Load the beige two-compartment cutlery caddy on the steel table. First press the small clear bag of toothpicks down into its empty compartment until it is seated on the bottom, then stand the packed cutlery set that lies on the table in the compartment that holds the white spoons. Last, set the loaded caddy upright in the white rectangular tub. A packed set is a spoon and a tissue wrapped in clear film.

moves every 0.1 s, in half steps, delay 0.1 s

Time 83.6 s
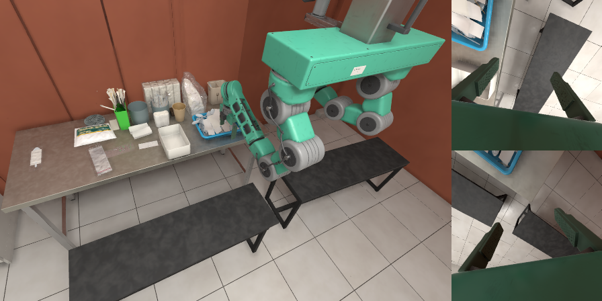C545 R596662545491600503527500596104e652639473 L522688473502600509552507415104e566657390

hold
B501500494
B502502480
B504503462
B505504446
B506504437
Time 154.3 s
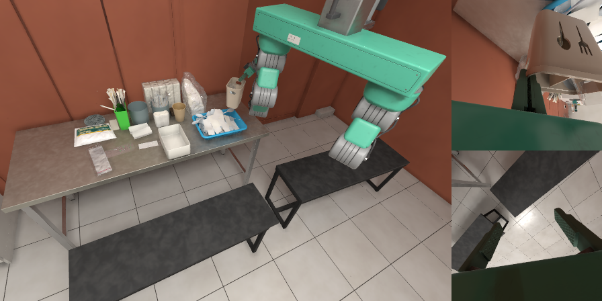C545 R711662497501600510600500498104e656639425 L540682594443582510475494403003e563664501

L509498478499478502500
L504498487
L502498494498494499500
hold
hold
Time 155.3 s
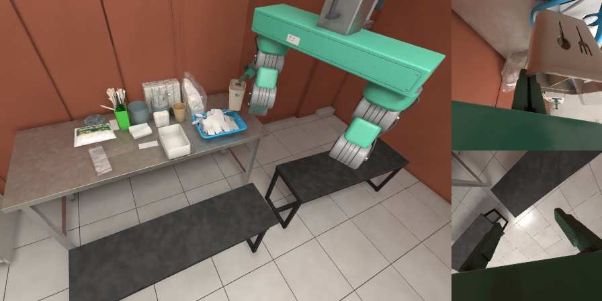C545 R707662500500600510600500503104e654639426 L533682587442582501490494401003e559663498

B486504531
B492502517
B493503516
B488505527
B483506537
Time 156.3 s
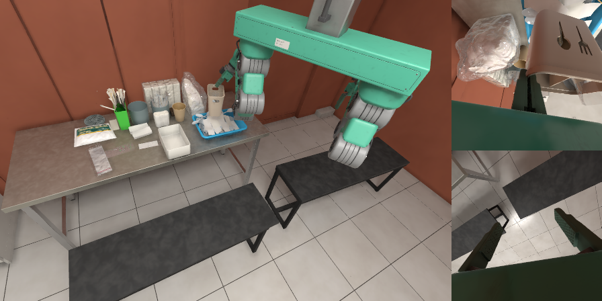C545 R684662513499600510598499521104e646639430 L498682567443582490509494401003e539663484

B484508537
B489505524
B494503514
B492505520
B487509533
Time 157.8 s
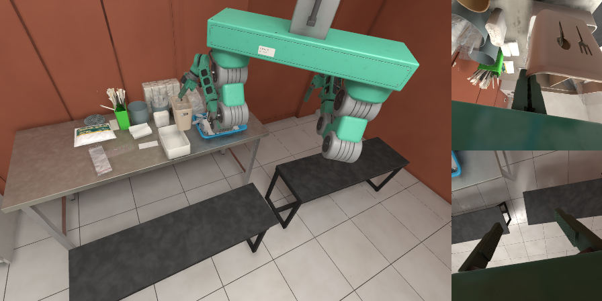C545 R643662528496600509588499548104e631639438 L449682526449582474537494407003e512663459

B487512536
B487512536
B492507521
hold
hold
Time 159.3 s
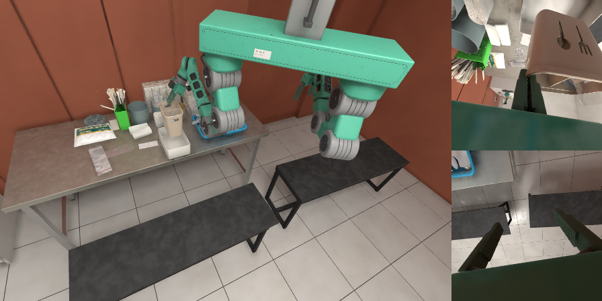C545 R629662531495600508583500556104e625639440 L436684512451582470545494411003e506663450

L497556495
L497568497
L496572499
L498570499
L500568500
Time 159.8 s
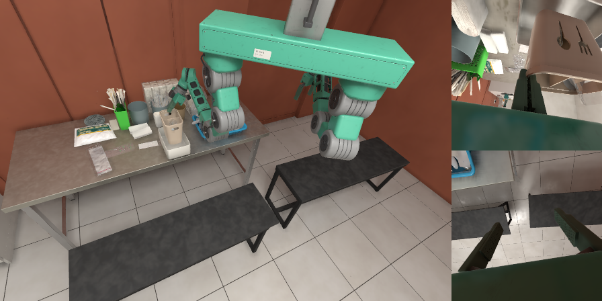C545 R629662531495600508583500556104e625639440 L435701511451582470545494411003e507666447

L501558498
L500550500
L500536500
L500526500
L502516501
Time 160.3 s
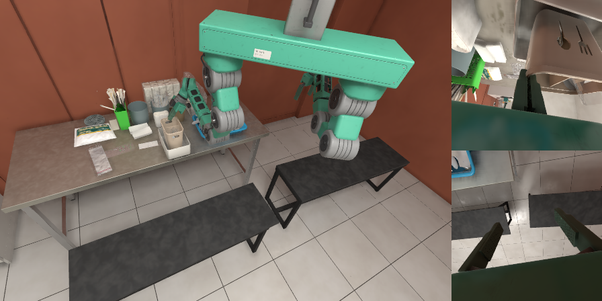C545 R629662531495600508583500556104e625639440 L435712511451582470545494411003e508668446

L500510500
hold
L500502500
hold
hold
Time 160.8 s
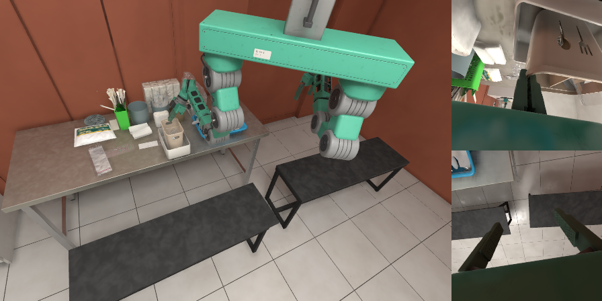C545 R629662531495600508583500556104e625639440 L435713511451581470545494411003e508668446

L500502500500500500524
hold
hold
hold
hold
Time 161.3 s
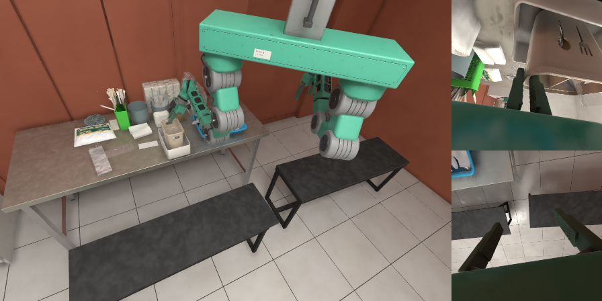C545 R629662531495600508583500556104e625639440 L435714511451581470545494411021e508668446

hold
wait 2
L502496501
L509484505
L518470510
L524456516
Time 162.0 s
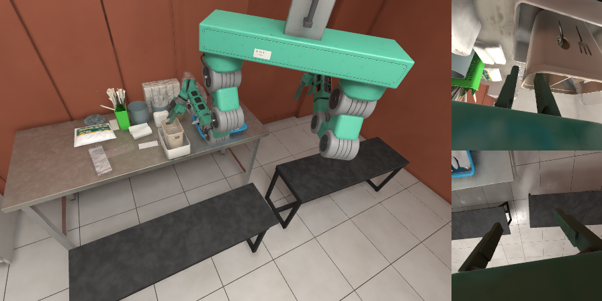C545 R629662531495600508583500556104e625639440 L436712512451581470545494411030e508668446

L530444518500500500510
L532430519
L534418520500500500522
L528410518
L524410516498500499526
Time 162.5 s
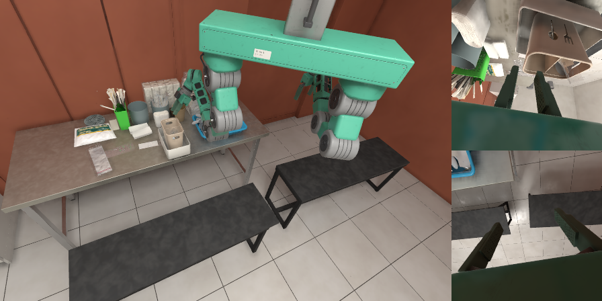C545 R629662531495600508583500556104e625639440 L444695516450581470545494411038e507664449

L518422515
L516440509
L509468505
hold
hold
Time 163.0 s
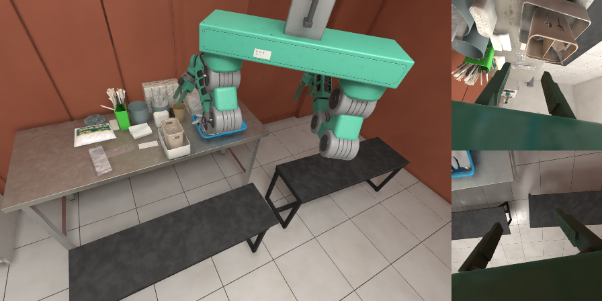C545 R629662531495600508583500556104e625639440 L447681519450581470544494411060e506658452

hold
hold
hold
hold
hold
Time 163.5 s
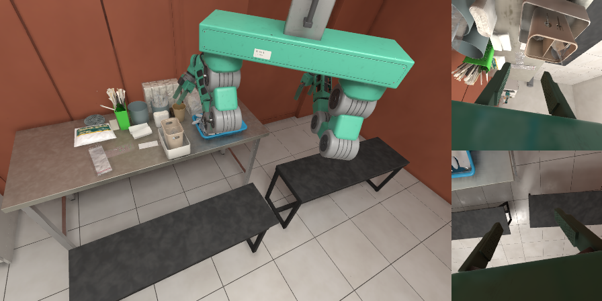C545 R629662531495600508583500556104e625639440 L447681519451581469545494411060e506658452

hold
hold
hold
hold
hold
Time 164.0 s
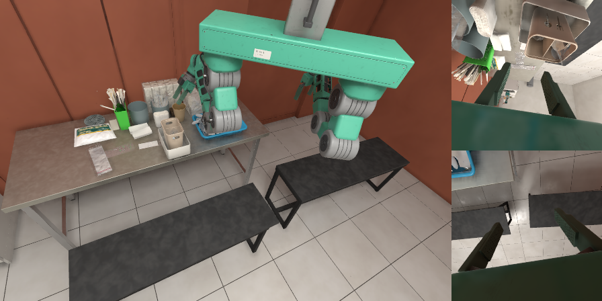C545 R629662531495600508583500556104e625639440 L447681519451581469545494411060e506658452

done
